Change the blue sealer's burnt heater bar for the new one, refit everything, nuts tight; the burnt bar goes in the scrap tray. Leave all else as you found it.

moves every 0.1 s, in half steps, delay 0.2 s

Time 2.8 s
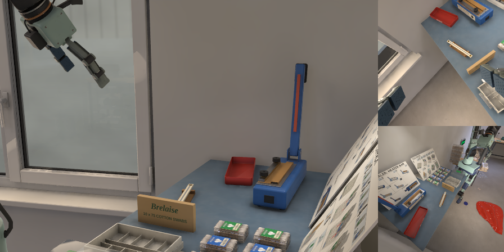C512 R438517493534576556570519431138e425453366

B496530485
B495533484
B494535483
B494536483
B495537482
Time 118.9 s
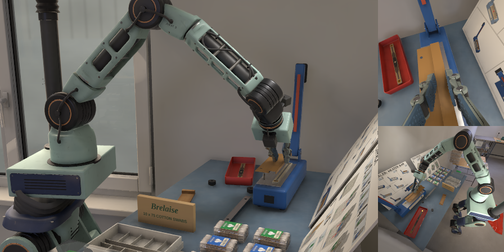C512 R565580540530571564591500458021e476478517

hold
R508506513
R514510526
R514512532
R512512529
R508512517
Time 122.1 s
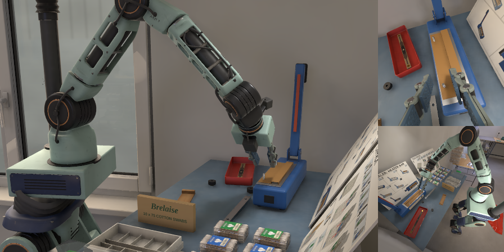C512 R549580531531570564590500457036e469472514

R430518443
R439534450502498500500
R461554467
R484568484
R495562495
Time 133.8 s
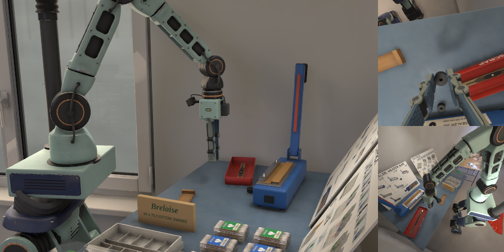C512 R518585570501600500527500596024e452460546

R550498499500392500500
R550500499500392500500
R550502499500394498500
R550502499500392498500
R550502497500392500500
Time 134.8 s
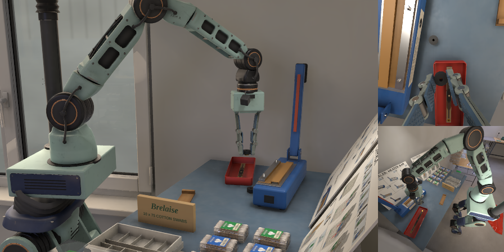C512 R544582570499600500401500484024e473472536

R550502499500390500500
R550502497500392498500
R548502500500394498500
R542500500500406500500
R536500499498418500500
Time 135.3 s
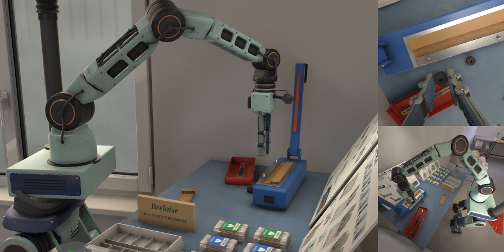C512 R558582570499600500464500407024e485484530

R528502498500438498500
R518502502500460498500
R510500501500478498500
hold
hold
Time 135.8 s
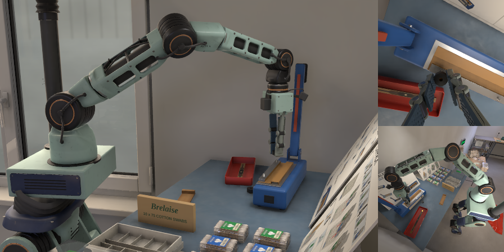C512 R567582569500600500531500405024e491493529

hold
R498506500500498502500
R496514499500494502500
R496516499
R498512500
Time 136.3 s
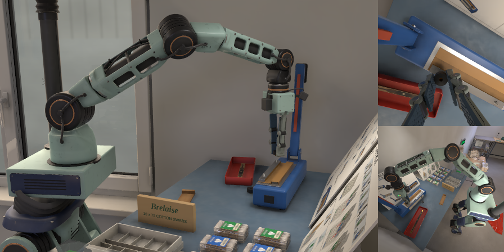C512 R567583570500600500534500406024e492494529

R500510500
R500512500500498500500
R500512500
R500510500
hold
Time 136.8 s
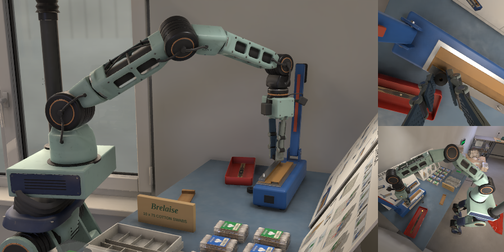C512 R567587569499600500537500407024e492495528

hold
R498506500500546500500
R498506500502594500500
R498506500502608500500
R498506500502610500500
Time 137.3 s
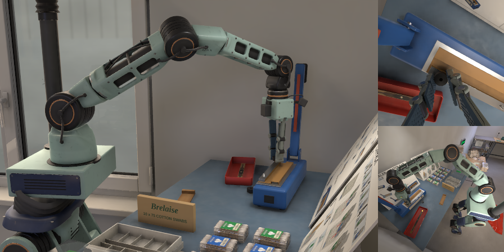C512 R567587569500600500524500403024e492494529

R498506500502610500500
R498506500502610502500
R498506500502612502500
R498506500502612500500
R498506500500612500500
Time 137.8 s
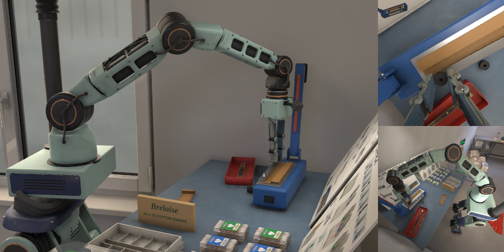C512 R567587569500600500429500430024e490491535

R498506500500608500500
R498506500502608500500
R498506500502612500500
R498506500502610500500
R498506500500612502500
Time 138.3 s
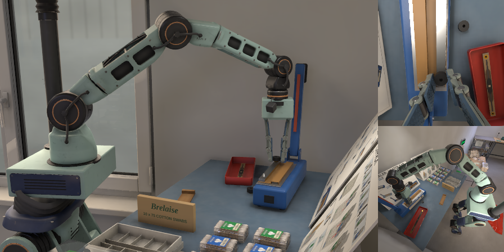C512 R567587569500600500404500526024e488488541

R496506501500612502500
R496506501502610502500
R496506503502610502500
R496506503502610502500
R496506503502612500500
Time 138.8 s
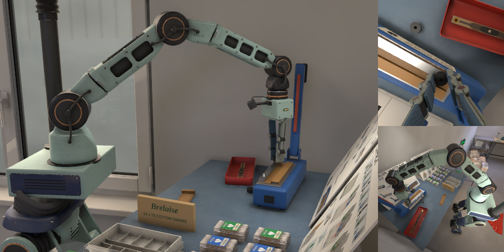C512 R567587569501600500474500597024e486487549

R496506503502610500500
R496506503502610502500
R496506503502610502500
R496506503502610500500
R496506503502610500500
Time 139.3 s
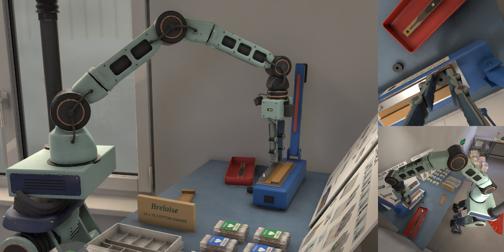C512 R567587569500600499570500571024e485488556

R496506503502612500500
R496506503502610500500
R496506503502610500500
R496506503500612500500
R496506503500610502500
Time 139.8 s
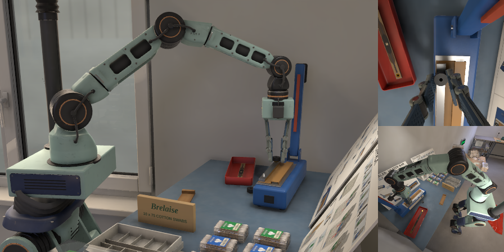C512 R567588569500600500597500475024e484489562

R496506503502608502500
R496506503500596500500
R496506503500578502500
R496506503500544502500
hold
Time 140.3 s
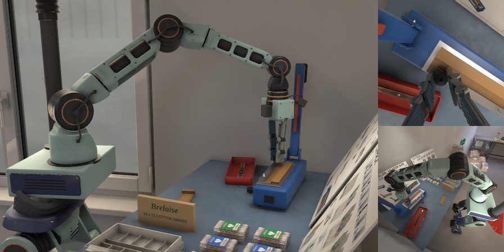C512 R567588569500600500532500405024e483491568

hold
R496506503500502502510
R496506503500502502509
hold
hold
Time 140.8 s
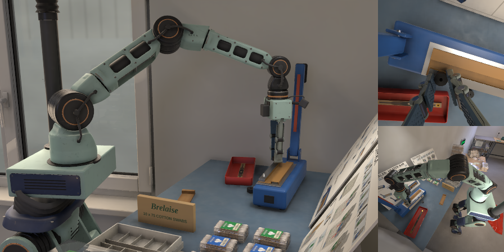C512 R567588569500600500513500401024e483492570

R500498500500492500500
R500500500500454500500
R502500500500412500500
R502500498500392500500
R500498500500390500500
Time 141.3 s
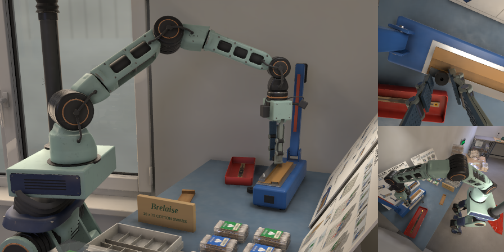C512 R567588570499600500527500404033e483492569

R500498500500392500500
R500500500500390500500
R500502500500390500500
R500500500500390500500
R500498500500390500500
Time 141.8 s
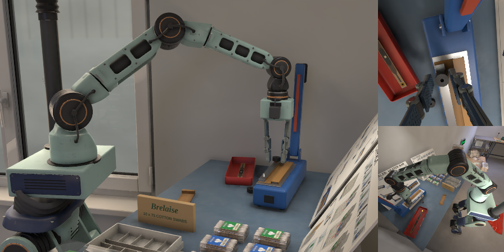C512 R567588569500600500596500474033e484489562

R500498500500390500500
R500500500500392500500
R500500498500390500500
R500500498498392500500
R500500500498392500500
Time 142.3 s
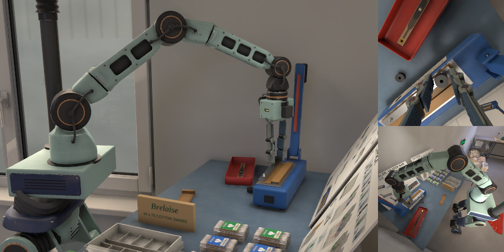C512 R567588570500600500571500571033e485488555

R500500502500392500500
R502500500500392500500
R500500498500392500500
R500502500498392500500
R500502500498388500500
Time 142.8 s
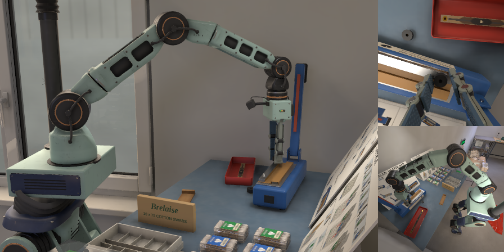C512 R567588569500600500475500597033e486487548

R500500500498390500500
R500500498500392500500
R500500500500392502500
R500500500498390500500
R500500500498390500500
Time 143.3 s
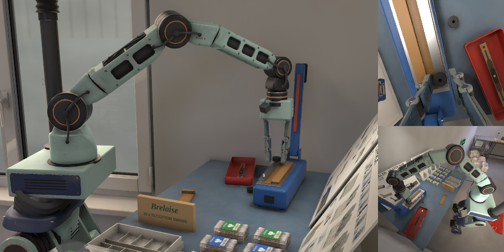C512 R567588569500600500404500528033e488488541

R500500500500392500500
R502502500500392500500
R500500500498390500500
R500500500498390500500
R500500500500392500500
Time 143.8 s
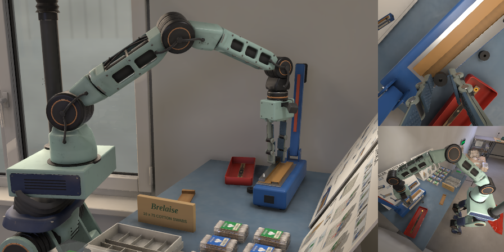C512 R567588569500600500427500431033e490491535

R500500500500394500500
R500500500500410500500
R500502500500430500480
R500500498500460500500
R500500500500482500500
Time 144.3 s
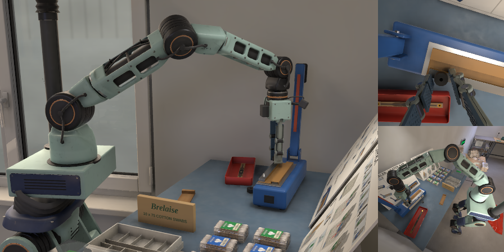C512 R567588570500600500518500402033e492494529

R500500500498494500500
hold
R500500500500500500500
hold
hold
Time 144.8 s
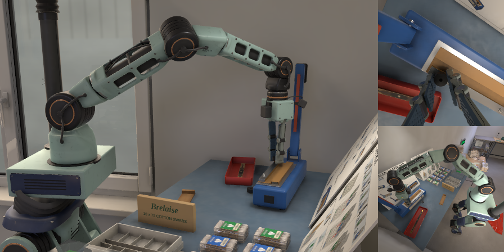C512 R567588569500600500537500407023e492495529

hold
R500500500500546500500
R500500500500592500500
R500500500502610500500
R500500500502608500500
R500498500502610500500
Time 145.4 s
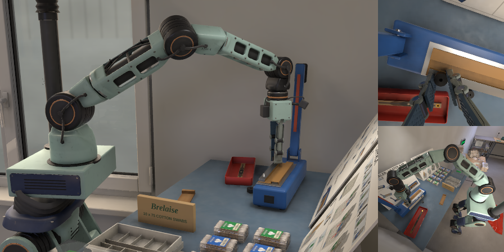C512 R567588569500600500503500400023e492494531

R500498500502610500500
R500498498502608500500
R500498498502608498500
R500498498500610498500
R500498498500610500500
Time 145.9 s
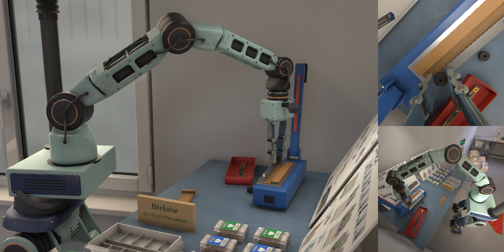C512 R567588570499600500416500446023e490491537

R498498498502608500500
R498498498500608498500
R498498498500610500500
R498498498500610500500
R498498498500608500500
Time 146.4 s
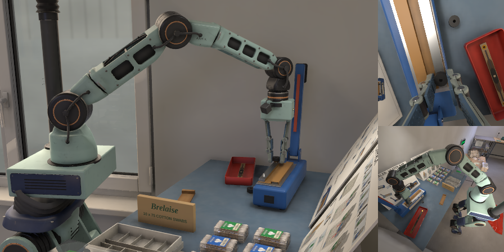C512 R567588570500600500411500546023e488488543

R496498499500610500500
R496498501500610500500
R496498501502610500500
R496498501502608500500
R496498501502608500500
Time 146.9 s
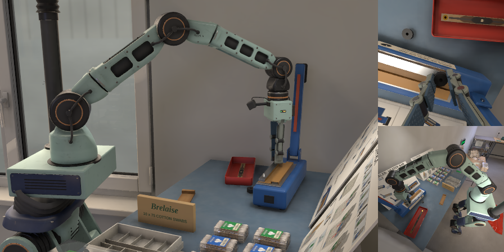C512 R567588569500600500496500600023e486488550

R496496501502608500500
R496496503502608500500
R496496503502610500500
R498496502502610500500
R498496502502608500500
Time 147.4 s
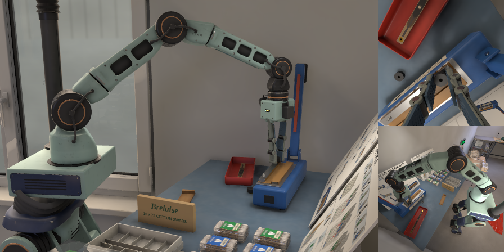C512 R567588569500600499584500555023e485488557

R498496502502608500500
R498496502502610498500
R498496502502610498500
R498496502500608500500
R500496502500606500500
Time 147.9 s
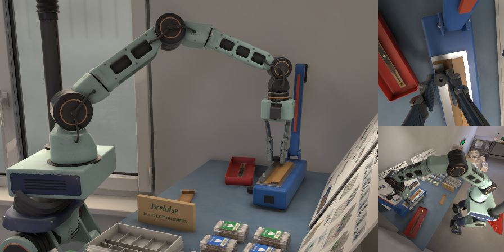C512 R567588569499600500589500455023e484490564

R500496502500594500500
R500496500500574500500
R500496500500542500500
hold
hold
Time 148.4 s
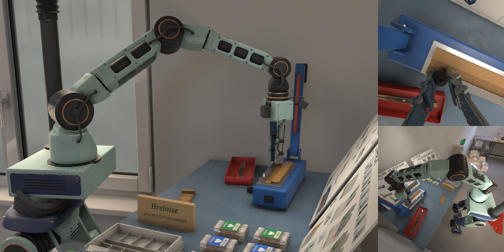C512 R567588569500600500519500402023e483492569

hold
hold
R500496500500500500510
hold
hold
hold
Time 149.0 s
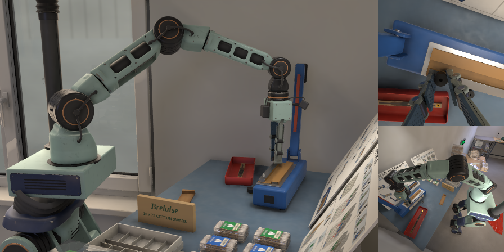C512 R567588569500600500513500401027e483492570

R500502500500492500500
R498502500500454500500
R498502500500414500500
R500500498500394500500
R500500500500392500500
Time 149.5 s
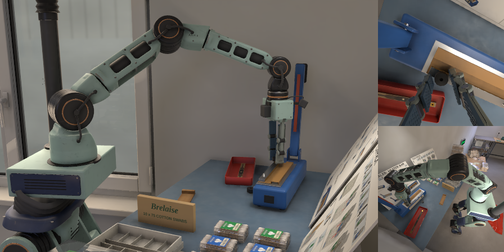C512 R567588569500600500537500407033e483492569

R500500500500392500500
R500500500498392500500
R500500500498390500500
R500500500500390500500
R500500500500390500500
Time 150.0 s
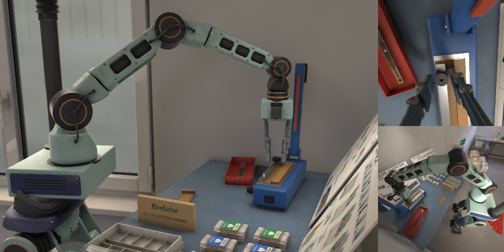C512 R567588569500600499599500483033e484489562

R500498500500392500500
R500500500500390500500
R500500498500390500500
R500500500498392500500
R500500500498392500500
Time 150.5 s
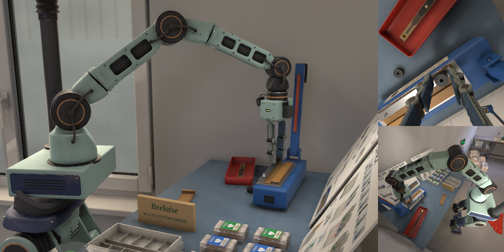C512 R567588569500600500563500577033e485488555

R500500500500392500500
R500500498500392500500
R500500500498392500500
R500502502498392500500
R500502500498390500500
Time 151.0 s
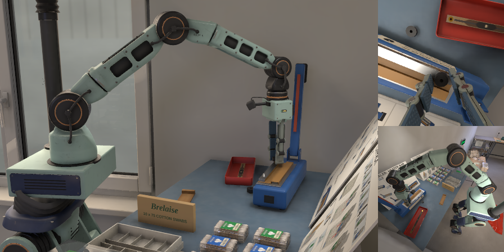C512 R567588569501600500465500594033e486487548

R500500498498390500500
R500500500500390502500
R500500500500392502500
R500500500498392500500
R500500500498392500500
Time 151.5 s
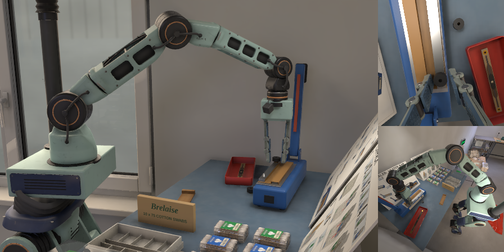C512 R567588569500600500401500517033e488489541

R500502500500392500500
R500502500500392500500
R500500500500392500500
R500500500498390500500
R500500498498392500500
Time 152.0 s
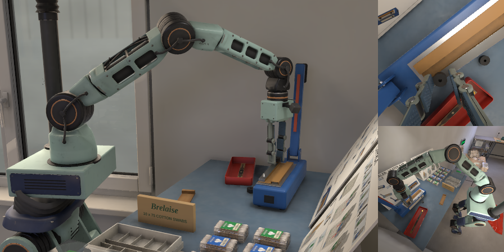C512 R567588569500600500435500424033e490491535

R500500500500394500500
R500500500500408500500
R500502500500430500480
R500500500500458500500
R500500500500482500500
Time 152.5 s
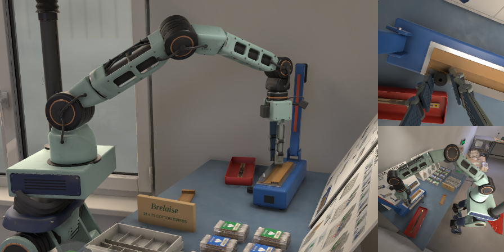C512 R567588569500600500524500403033e492494530

hold
R500500500500500500500
hold
hold
hold
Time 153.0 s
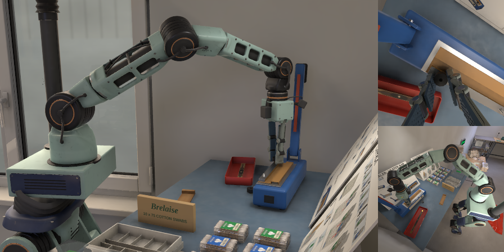C512 R567589569500600500537500407024e492495529

hold
R500500500500546500500
R500500500500592500500
R500500500502606500500
R500498498502610500500
R500498498502610500500
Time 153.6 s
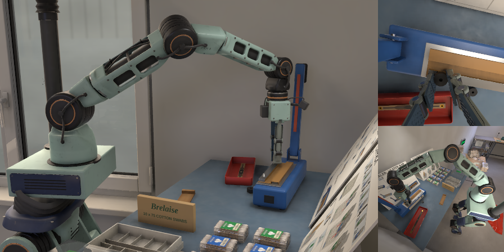C512 R567589569500600500493500400024e492494531

R500498498502608500500
R500498498502608500500
R500498498502610500500
R497498496500610498500
R497498496500610498500
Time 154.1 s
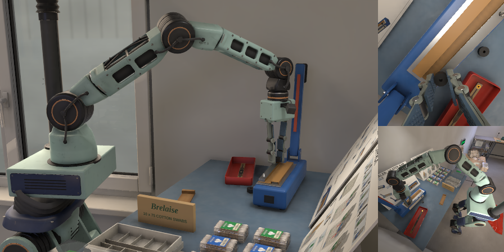C512 R567589570499600500410500456024e490491537

R497498496500610498500
R497498496500610500500
R497498496500610500500
R496498497500610500500
R496498499500608500500
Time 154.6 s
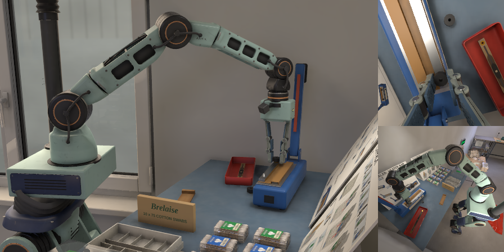C512 R567589570500600500417500556024e488489543

R496498499500610500500
R496498499500610500500
R496498499502608500500
R496498499502610500500
R496498501502610500500
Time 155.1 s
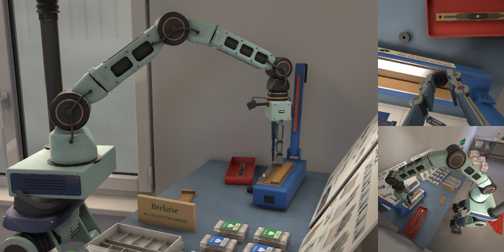C512 R567589569500600500505500600024e486488550

R496498501502610500500
R496500501502610500500
R496500501502610500500
R496500501502608500500
R496500503502610500500
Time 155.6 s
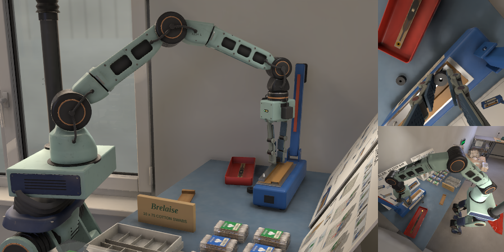C512 R567589569500600499589500546024e485488557

R498500502502610500500
R498500502500608500500
R498500502500608500500
R498500502500608500500
R498500500502606500500
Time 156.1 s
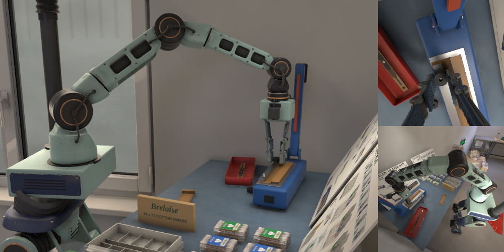C512 R567589569500600500584500445024e484490564

R500500500502594500500
R500500500500574500500
R500500500500544500500
R500500500500514500500
hold
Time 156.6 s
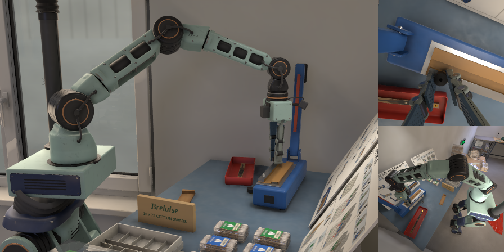C512 R567589569500600500515500401024e483492570

hold
R500500500500500500510
R500500500500500500509
hold
hold
R500500500500474500500
